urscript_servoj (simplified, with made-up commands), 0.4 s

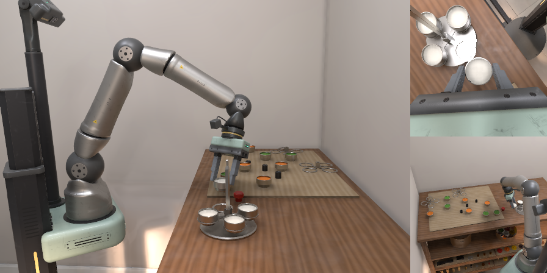R joints 27 21 -4 102 -20 73 -47, 383 -284 94, -38 -19 -91, -44 90 0, 52. Torso joints 388. Base. Camera -73 -1094 406, 44 88 -19, 89 -45 -3
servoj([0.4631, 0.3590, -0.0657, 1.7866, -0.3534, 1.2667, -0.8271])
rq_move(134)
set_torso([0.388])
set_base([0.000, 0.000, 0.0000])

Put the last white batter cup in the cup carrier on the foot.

servoj([0.5496, 0.3582, -0.1054, 1.7833, -0.3864, 1.2192, -0.9618])
rq_move(155)
set_base([0.000, 0.000, -0.0001])
